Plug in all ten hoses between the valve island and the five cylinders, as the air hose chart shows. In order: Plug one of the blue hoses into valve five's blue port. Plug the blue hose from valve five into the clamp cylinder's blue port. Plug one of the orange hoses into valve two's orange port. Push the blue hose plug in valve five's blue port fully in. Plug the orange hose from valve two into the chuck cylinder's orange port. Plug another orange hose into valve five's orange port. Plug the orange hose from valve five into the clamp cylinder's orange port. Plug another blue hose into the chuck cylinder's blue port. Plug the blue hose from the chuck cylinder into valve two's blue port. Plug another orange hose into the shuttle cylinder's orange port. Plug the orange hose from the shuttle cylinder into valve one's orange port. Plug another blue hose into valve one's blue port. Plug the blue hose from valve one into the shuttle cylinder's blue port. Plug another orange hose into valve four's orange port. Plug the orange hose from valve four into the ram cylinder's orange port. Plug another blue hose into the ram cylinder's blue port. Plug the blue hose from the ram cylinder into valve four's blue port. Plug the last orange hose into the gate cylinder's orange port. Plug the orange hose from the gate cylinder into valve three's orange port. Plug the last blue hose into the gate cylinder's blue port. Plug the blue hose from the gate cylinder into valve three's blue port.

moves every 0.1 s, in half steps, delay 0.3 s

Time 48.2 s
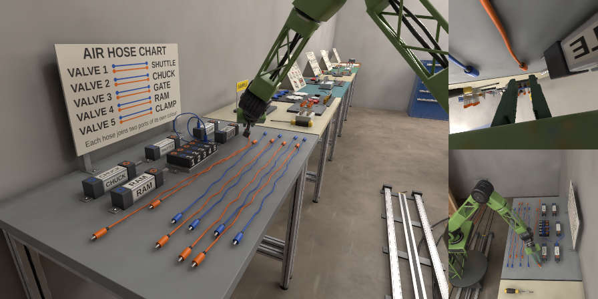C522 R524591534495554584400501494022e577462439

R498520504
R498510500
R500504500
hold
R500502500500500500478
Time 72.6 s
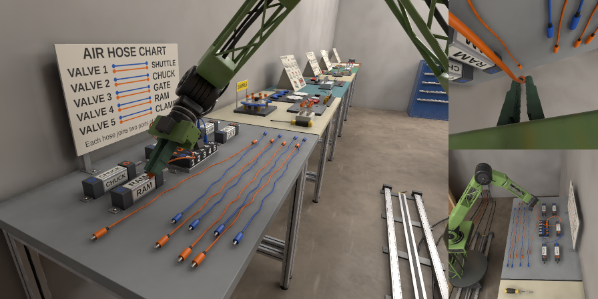C522 R457573381461570440584500445011e564452394

R492410478532482484500
R484414484532482486500
R468432506532484486500
R452456529532484486500
R445494555532482488500
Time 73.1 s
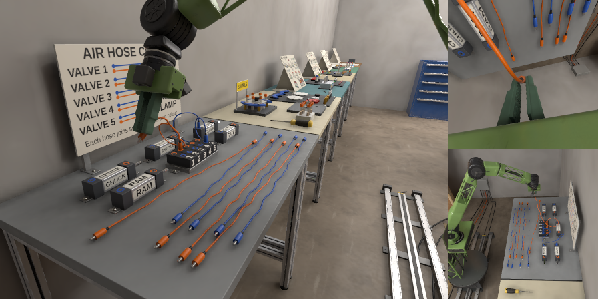C522 R456546376483591461592500460011e571445380

R449524571532482488500
R455542577534484490500
R459552577534484492500
R465558578536482492500
R467562578536482495500
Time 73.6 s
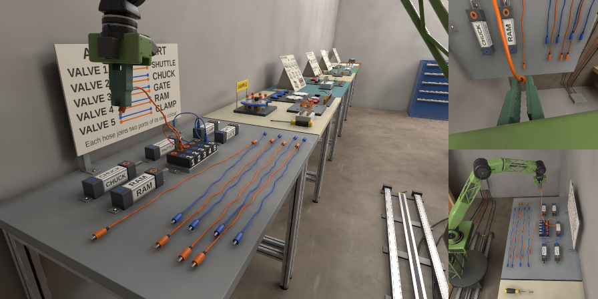C522 R445540386496599485596500473011e560454379

R469566574536482495500
R473566572534482496500
R475572570534482496500
R477576566536482499500
R481580558536482500500
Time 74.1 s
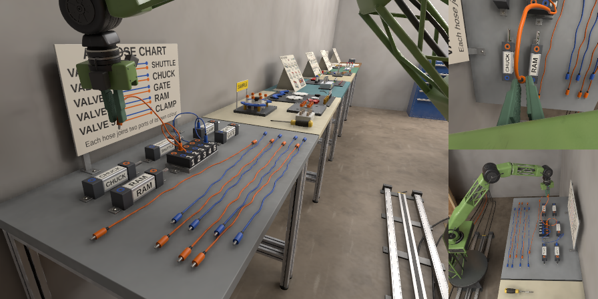C522 R435556408502598520599500489011e544468380

R485582552532484500500
R491574538522490500500
R496564522
R500540510
R500520506
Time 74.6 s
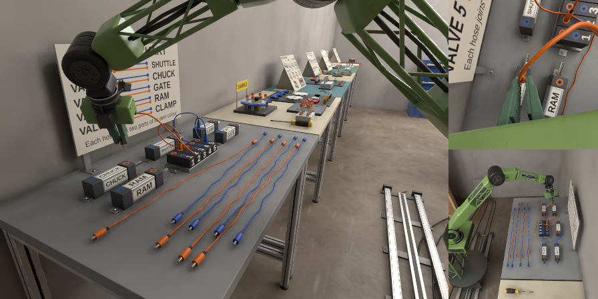C522 R430575424498588548600500503011e536477380

R502508502
hold
hold
hold
hold
